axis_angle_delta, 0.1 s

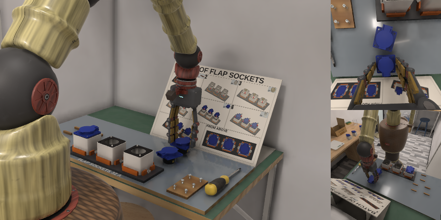R 721 110 65, 0 -1 -100, -1 100 -1, 62. Camera -309 -507 559, 79 53 -31, 57 -82 5

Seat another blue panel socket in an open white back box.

position: -0.7 0.5 3.0; gripper: 5.2
